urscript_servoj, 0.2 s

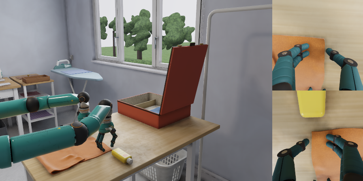R joints 114 35 -64 50 -99 95 39, 668 -96 21, 0 0 -100, -100 -1 0, 45, tips 0 -32 145, 12 31 146, -12 31 146. L joints 111 40 -61 58 -100 97 42, 658 120 23, 0 0 -100, 100 0 0, 46, tips 0 32 146, 12 -31 147, -12 -31 147. Torso joints 327. Base. Camera 57 -1058 624, 63 74 -25, 76 -65 -1
servoj([1.9889, 0.6066, -1.1117, 0.8750, -1.7222, 1.6661, 0.6764]) # right
rq_move(163) # right
set_thumb([0.000, -0.032, 0.145]) # right
set_index([0.012, 0.031, 0.146]) # right
set_middle([-0.012, 0.031, 0.146]) # right
servoj([1.9384, 0.6973, -1.0678, 1.0194, -1.7385, 1.6888, 0.7273]) # left
rq_move(163) # left
set_thumb([0.000, 0.032, 0.146]) # left
set_index([0.012, -0.031, 0.147]) # left
set_middle([-0.012, -0.031, 0.147]) # left
set_torso([0.327])
set_base([0.000, 0.000, 0.0000])

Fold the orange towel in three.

servoj([1.9861, 0.6056, -1.1123, 0.8740, -1.7228, 1.6635, 0.6760]) # right
rq_move(162) # right
set_middle([-0.012, 0.031, 0.147]) # right
servoj([1.9355, 0.6967, -1.0687, 1.0201, -1.7400, 1.6856, 0.7277]) # left
